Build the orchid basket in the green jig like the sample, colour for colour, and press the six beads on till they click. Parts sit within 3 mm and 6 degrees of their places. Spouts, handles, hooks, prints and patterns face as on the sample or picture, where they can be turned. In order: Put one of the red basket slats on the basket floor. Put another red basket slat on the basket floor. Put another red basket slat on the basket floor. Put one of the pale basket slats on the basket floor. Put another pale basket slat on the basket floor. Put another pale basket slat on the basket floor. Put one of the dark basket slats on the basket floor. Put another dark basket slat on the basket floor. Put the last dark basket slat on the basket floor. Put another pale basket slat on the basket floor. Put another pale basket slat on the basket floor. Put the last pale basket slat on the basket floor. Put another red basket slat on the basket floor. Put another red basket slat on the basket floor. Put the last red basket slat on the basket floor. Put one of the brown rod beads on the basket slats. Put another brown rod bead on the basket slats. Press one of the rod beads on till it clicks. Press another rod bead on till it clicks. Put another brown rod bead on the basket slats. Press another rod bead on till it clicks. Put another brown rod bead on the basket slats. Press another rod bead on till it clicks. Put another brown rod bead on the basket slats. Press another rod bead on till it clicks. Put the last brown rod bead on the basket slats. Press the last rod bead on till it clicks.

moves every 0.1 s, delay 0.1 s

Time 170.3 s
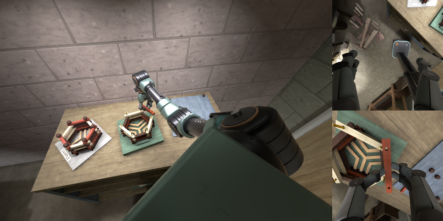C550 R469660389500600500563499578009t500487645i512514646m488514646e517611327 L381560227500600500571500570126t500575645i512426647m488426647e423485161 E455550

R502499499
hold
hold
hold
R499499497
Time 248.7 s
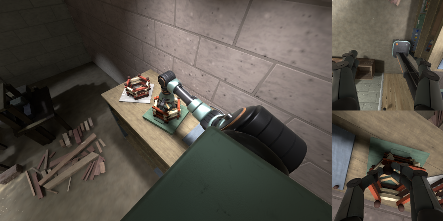C550 R501659386500600500404500529016t500483645i512515646m488515646e552614326 L380560227500600500571500570126t500575645i512426647m488426647e423485162 E455550

R500502498
R500502499
R501503499
R501503499
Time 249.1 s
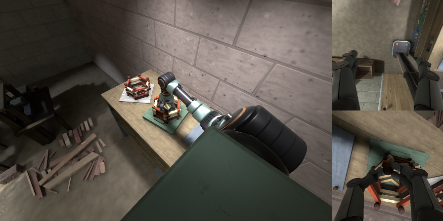C550 R501660386500600500404500529016t500483645i512515646m488515646e552614326 L380560227500600500571500570126t500575645i512426647m488426647e423485162 E455550

R501502499
hold
R501500499
hold
hold
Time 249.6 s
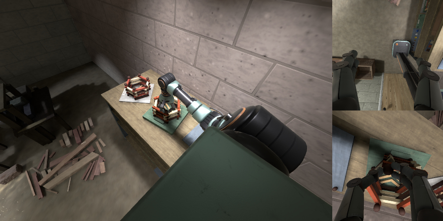C550 R501661386500600500404500529015t500483645i512516646m488515646e552614326 L380560227500600500571500570126t500575645i512426647m488426647e423485162 E455550

R501502499
R501505499t500507498i500495499m500496499
Rt500502499i500498499m500499499
Rt500499500i500501500m500501500
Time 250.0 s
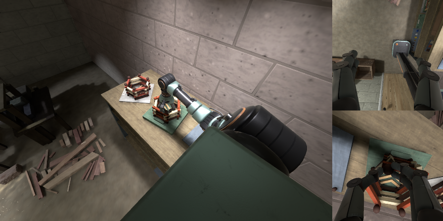C550 R501663386500600500404500529016t500483645i512516646m488516646e552615325 L380560227500600500571500570126t500575645i512426647m488426647e423485162 E455550

Rt500497500i500502500m500502500
Rt500497500i500502500m500502500
hold
Rt500499500
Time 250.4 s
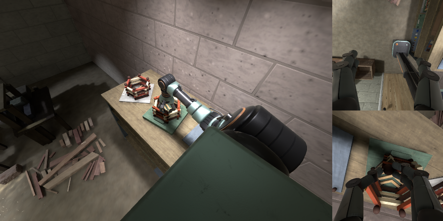C550 R501663386500600500404500529020t500481645i512518646m488518646e552615325 L380560227500600500571500570126t500575645i512426647m488426647e423485162 E455550

R500494499
R501488499t500503500i500497500m500496500
R501487499t500504500i500496500
R501490499m500496500
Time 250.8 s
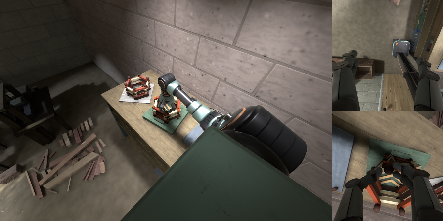C550 R501661386500600500404500529021t500480645i512518646m488518646e552614326 L380560227500600500571500570126t500575645i512426647m488426647e423485162 E455550

Rt500504500i500496500m500495500
Rt500504500i500496500
R501500499i500496500m500496500
R500502499t500504500i500496500m500495500
